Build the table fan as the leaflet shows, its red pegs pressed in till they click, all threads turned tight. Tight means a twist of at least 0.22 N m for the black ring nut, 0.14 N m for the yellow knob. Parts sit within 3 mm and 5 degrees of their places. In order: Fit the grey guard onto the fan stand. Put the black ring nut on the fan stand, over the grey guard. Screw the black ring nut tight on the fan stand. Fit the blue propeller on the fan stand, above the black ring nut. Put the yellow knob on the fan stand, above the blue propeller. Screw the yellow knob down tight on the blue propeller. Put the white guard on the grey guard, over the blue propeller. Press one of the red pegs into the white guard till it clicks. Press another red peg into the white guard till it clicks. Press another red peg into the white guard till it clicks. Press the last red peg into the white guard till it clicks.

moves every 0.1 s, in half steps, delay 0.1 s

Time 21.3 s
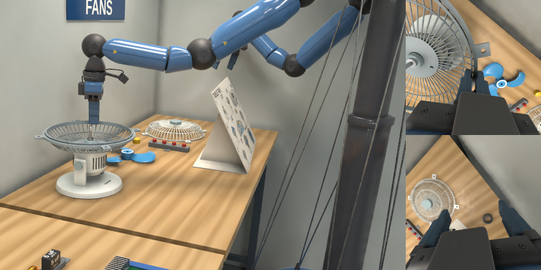C516 R525563760475596515570507571094e598549715 L420592584500600500486500599011e499533597

hold
L502500499
hold
L502500499500500500521
hold
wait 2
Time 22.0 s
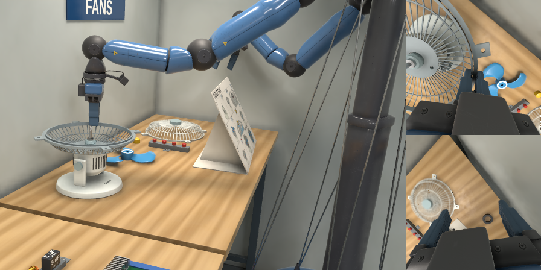C516 R525564760475596515570507571094e598549715 L420593584500600500486500599015e499534597

L500500500
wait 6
L502498499
hold
hold
R524508485502498503500 L501472502500500500540
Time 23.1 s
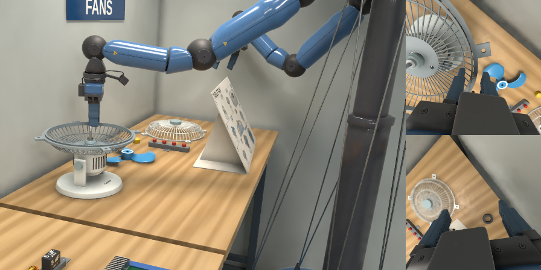C516 R525563760475596515570507571094e598549715 L420593584500600500486500599032e499534597

R549520469505494504500 L501448512500500500540
R575530453507492507500 L500452554500504500540
R592536443509492509500 L499470597500506500540
R599540439509490509500 L501486620500506500528
R597542440509490509500 L503496626500506500500
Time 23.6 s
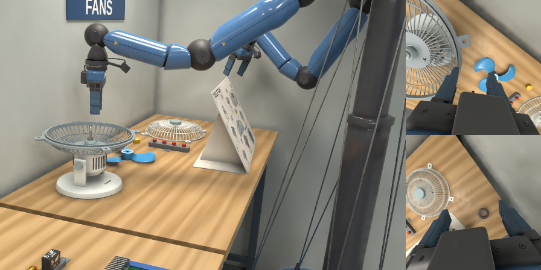C516 R543571748468593520565506575094e620564701 L420584599500600500489500599069e499535606

R597542440510490507500 L505502627500508500500
R598542437511490509500 L509504625500508500500
R599540436511490509500 L512506622502508499500
R599540436510490507500 L519504622502508499500
R597540440510490507500 L526502622500508500500
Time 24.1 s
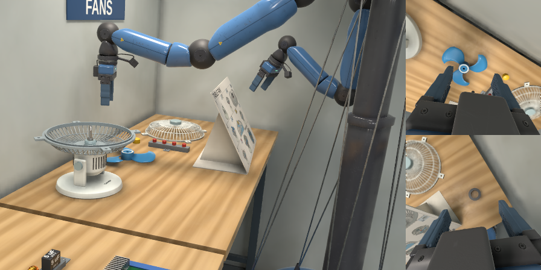C516 R567581733459588525558504581094e650570682 L421585631500600500496500600076e500535619

R591538444510492507500 L529504622501508502500
R572530456506494505500 L535506620501508502500
R549520469505494504500 L540506617500508500500
R524510485 L546508615502508499500
L552508613502508499500
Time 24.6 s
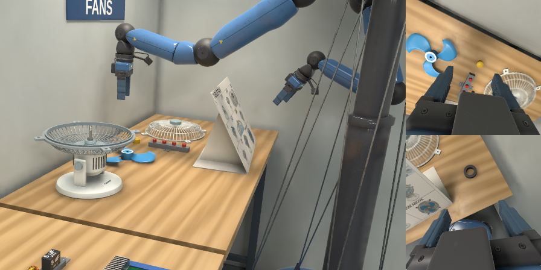C516 R589590719452583529551500586094e683559662 L431586665500600499504501600076e504535635

L561508609500508500500
L568506604500510500500
R502500499 L576504598500510500500
L582504594502508499500
L589506589502508499500
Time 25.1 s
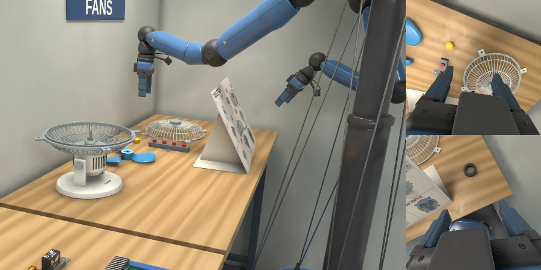C516 R589590719452583529551500586094e685559661 L448588695500600499512501599076e513537649

L593506584500510500500
L597506576500510500500
L600506571502508499500
L606506564502508499500
L609506559500510500500
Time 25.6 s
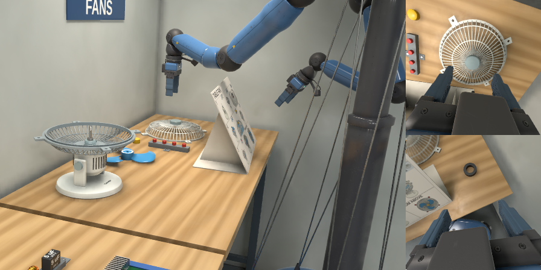C516 R589590719452583529551500586094e685559661 L475590717500600500520500598076e527541658

L615504553500510500500
L617506549500508500500
L616508542502506499500
L617510536500508497500
L618522533499508498500
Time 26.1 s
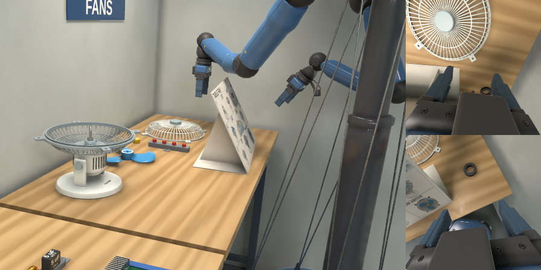C516 R590590719452583529551500586094e685559661 L507591732500600500528500596076e543547662

L617532529500506500500
L612546522502506499500
L608556520502506499500
L603562517500506500500
L591562513500506500500
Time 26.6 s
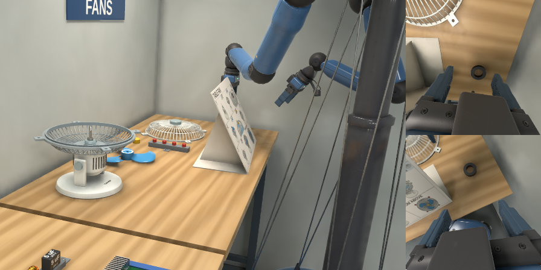C516 R590590719452583529551500586094e685559661 L539602739500600500535500594076e558551662

L555558507
L518550502
L502530499
hold
hold
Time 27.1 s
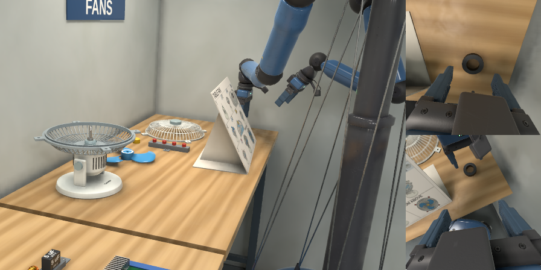C516 R590590719452583529551500586094e685559661 L552616741500600499537501593076e563552662

hold
hold
hold
R500500500
hold
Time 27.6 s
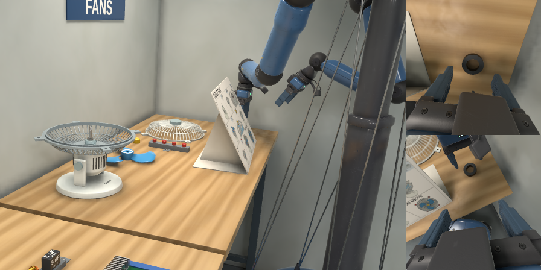C516 R590590719452583529551500586094e685559661 L552616741500600500537500593076e563552662

R502500499
R502500499
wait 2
L502522499
L502542496
L502550496
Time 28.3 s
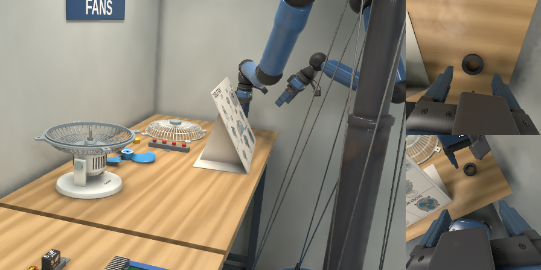C516 R590590719452583529551500586094e685559661 L552618741500600500537500593076e563551663

L502546499
R500500500 L500536500
L500526500
L500514500
hold
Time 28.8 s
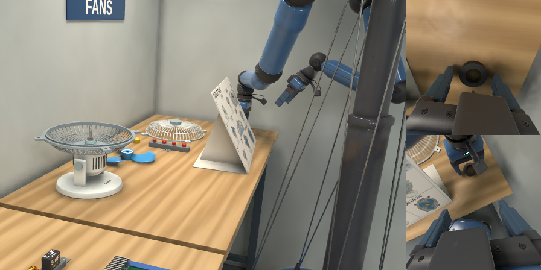C516 R590590719452583529551500586094e685559661 L552630741500600500537500593076e563550664

hold
L499500498500500500461
hold
L500500500
hold
hold
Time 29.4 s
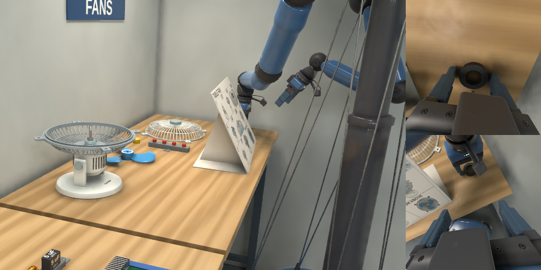C516 R590590719452583529551500586094e685559661 L552630741500600500537500593060e563550665

hold
hold
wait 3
L494474499502494499500
L481450501502488499500
L442448502500478500500
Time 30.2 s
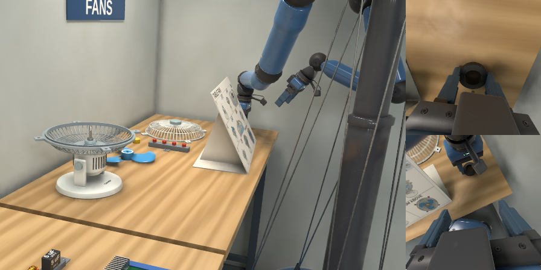C516 R590590719452583529551500586094e685559661 L552628741500600500535500594049e563551663

L405454505502468499500
L392446514504464499500
L395438522507466503500
L395438514507466503500
L392446497506462501500
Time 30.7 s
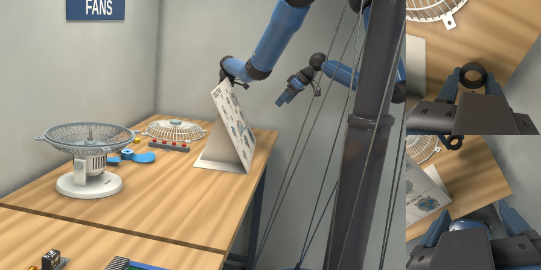C516 R590590719452583529551500586094e685559661 L528613744500600504508496600049e552547666

L391460475503458500500
L390472456500454500500
L393484441498452497500
L396490432495450496500
L400492427494448495500
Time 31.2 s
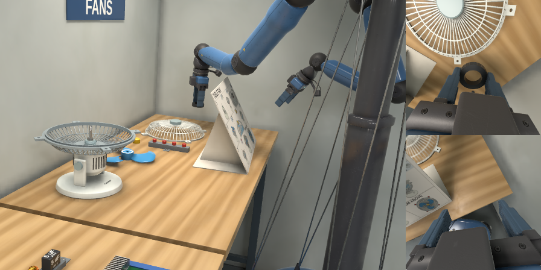C516 R590590719452583529551500586094e685559661 L498603735499600505466495594049e539544663

L407492422494448495500
L410492417494448495500
L414492412494450495500
L419490408495448496500
L424490405493448497500
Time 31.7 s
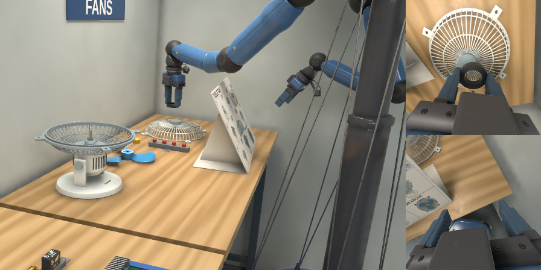C516 R590590719452583529551500586094e685559661 L471601713503600500425503566049e525542655

L429490401492448496500
L432490399494448495500
L437490395494448495500
L444490392494448495500
L449490389494448495500
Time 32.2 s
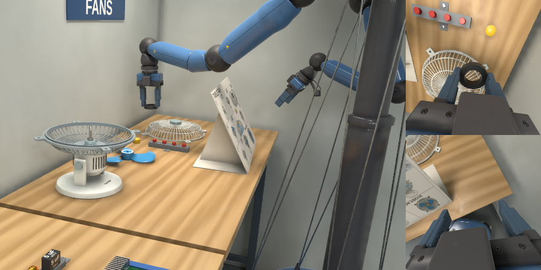C516 R590590719452583529551500586094e685559661 L451598685509600497403509520049e514540644

L454488388494448495500
L460488386494448495500
L466488384493448493500
L472488382493448493500
L476488382493446493500
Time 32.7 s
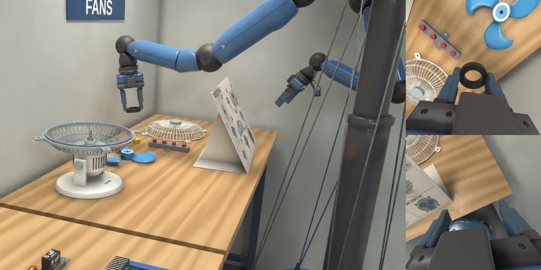C516 R590590719452583529551500586094e685559661 L439595653516599498406515469049e506539629

L482488380491446494500
L488486378491448494500
L491484378494448495500
L491478381493448497500
L481470385493452500500
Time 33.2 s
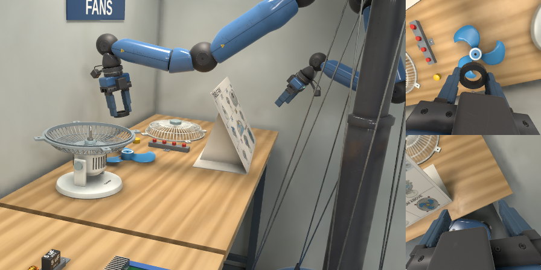C516 R590590719452583529551500586094e685559661 L434592619523597502435516426049e501537613

L472464387492454506500
L470466386493454510500
L470472383493456515500
L473478381492460516500
L481480378492462516500
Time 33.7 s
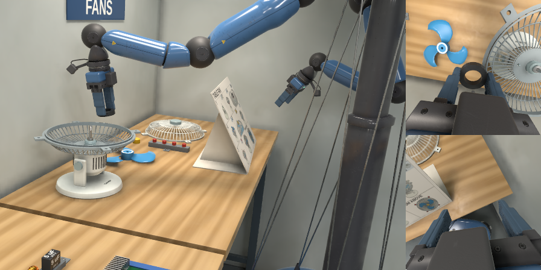C516 R590590719452583529551500586094e685559661 L427583587514599505474508404049e498532597

L489482379493462515500
L494486386493464515500
L497500418494476509500
L500514456496486505500
L500510483
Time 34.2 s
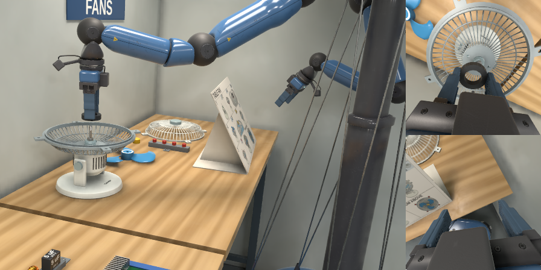C516 R590590719452583529551500586094e685559661 L424580556501600501506501400049e499528582

L500504497
hold
hold
L501522502
L501546502
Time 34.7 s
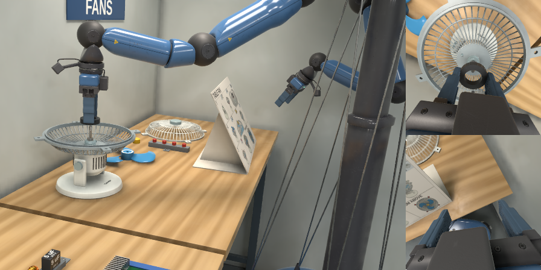C516 R590590719452583529551500586094e685559661 L424581554500600500509500400049e499528582

L500556503
L500552503
L500536503
L500518500
L500510500
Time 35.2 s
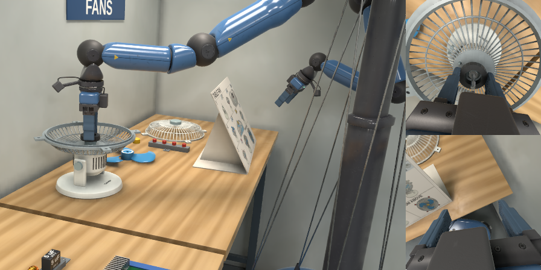C516 R590590719452583529551500586094e685559661 L424594555500600500509500400049e499529582

L500510500
L498506501
hold
hold
L498504501500546500500
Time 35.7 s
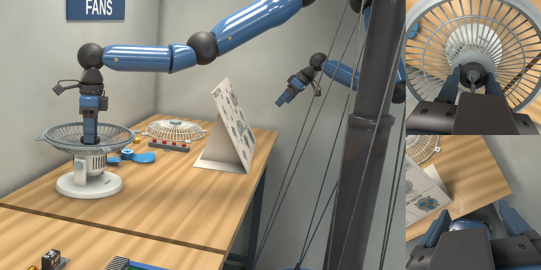C516 R590590719452583529551500586094e685559661 L424596554500600500509500400049e499528582

L498504501500592500500
L498504501500606500500
L498504501500608500500
L498504501500610500500
L498504501500610500500
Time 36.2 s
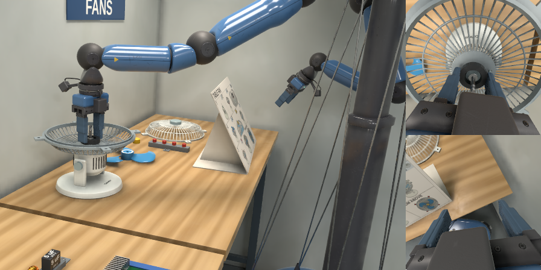C516 R590590719452583529551500586094e685559661 L424596554500600500439500421049e499527582

L498504501500610500500
L498504501500610500500
L500504503500608500500
L500504503500608500500
L500504503502610499500
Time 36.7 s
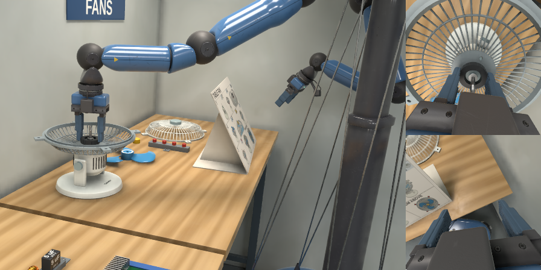C516 R590590719452583529551500586094e685559661 L424596554500600500401500513049e499527582

L500504503502610499500
L500504503500610500500
L500504503500610500500
L501504502500608500500
L501504502500608500500
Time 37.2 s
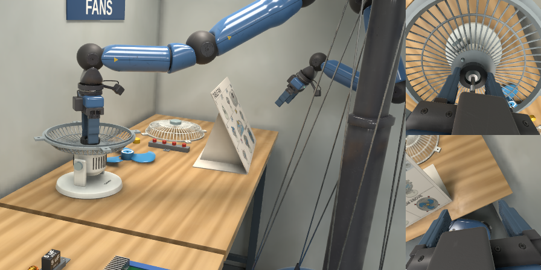C516 R590590719452583529551500586094e685559661 L424596554500600500461500592049e498527582

L501504502500610500500
L501504502500610500500
L501504502499610498500
L501504502500610500500
L501502502500610500500
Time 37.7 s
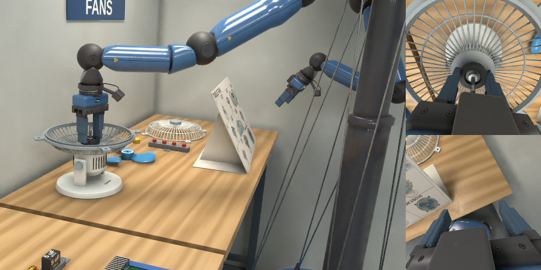C516 R590590719452583529551500586094e685559661 L424596554500600500559500581049e499528582

L500502500500608500500
L500502500500608500500
L500502500498608501500
L500502500500608500500
L500502500500608500500
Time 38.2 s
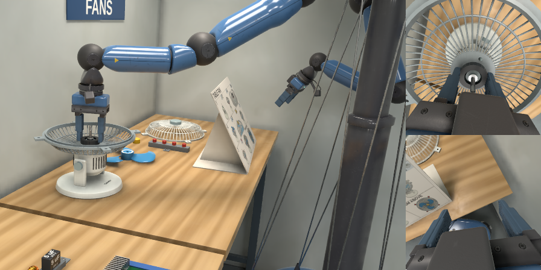C516 R590590719452583529551500586094e685559661 L424597554500600500599500490049e499528582

L500500500500608500500
L500500500500600500500
L500500500500562500500
L500500500500522500500
hold
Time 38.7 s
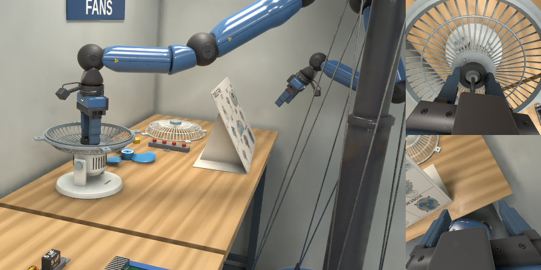C516 R590590719452583529551500586094e685559661 L424597554500600500555500417049e499528582

hold
L500500500500500500514
hold
hold
hold
hold
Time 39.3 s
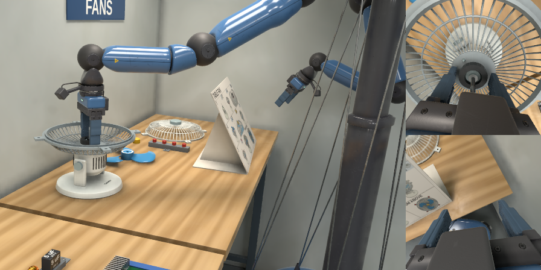C516 R590590719452583529551500586094e685559661 L424597554500600500553500415063e499528582

hold
L500500500500492500500
L500500500500454500500
L500498500500412500500
L500498500500394500500
L500500500500392500500
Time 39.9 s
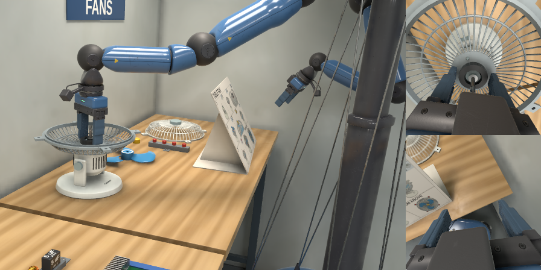C516 R590590719452583529551500586094e685559661 L424597554500600500579500439063e499528582

L500500500500392500500
L500498500500392500500
L500498500500390500500
L500500500500392500500
L501500502500392500500
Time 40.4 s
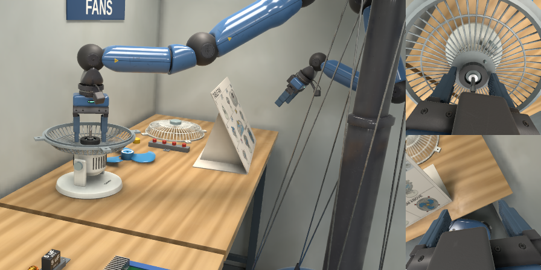C516 R590590719452583529551500586094e685559661 L424597554500600500592500538063e499528582

L501500502500392500500
L500500500500392500500
L500498500500392500500
L502498499500390500500
L502500499500392500500
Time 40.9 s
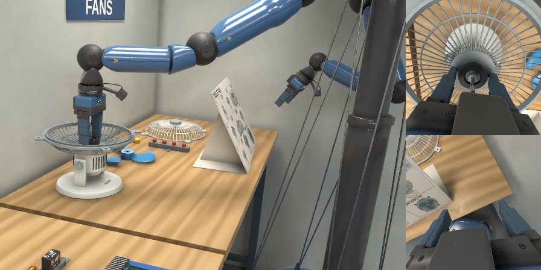C516 R590590719452583529551500586094e685559661 L424597554500600500514500599063e499528582

L500500500500392500500
L500498500500392500500
L500500500500392500500
L500500500500392500500
L501500502500392500500
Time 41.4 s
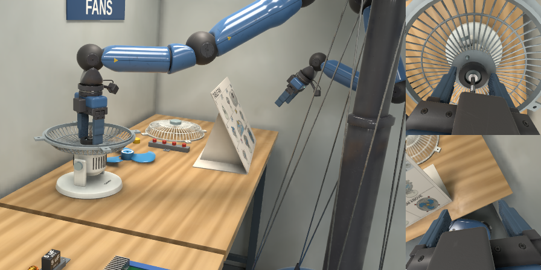C516 R590590719452583529551500586094e685559661 L424597554501600500421501562063e499528582

L501500502501390502500
L500500500501390502500
L500498500500392500500
L500498500500392500500
L500500500500392500500
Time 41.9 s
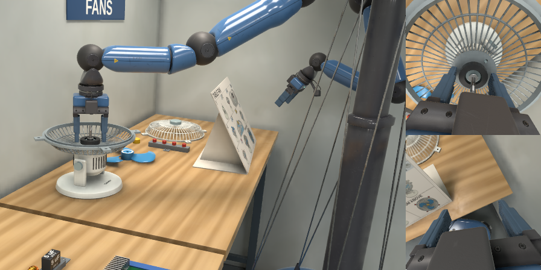C516 R590590719452583529551500586094e685559661 L424597554500600500407500463063e499528582

L500500500500392500500
L500498500500392500500
L500500500500392500500
L500500500500398500474
L500498500500438500500
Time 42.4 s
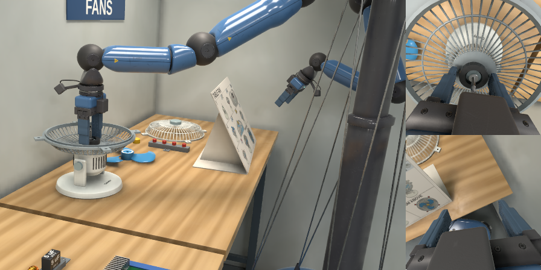C516 R590590719452583529551500586094e685559661 L424597554500600500495500400063e499528582

L500498500500480500500
hold
L500500500500508500500
L500500500500546500500
L500500500500588500500
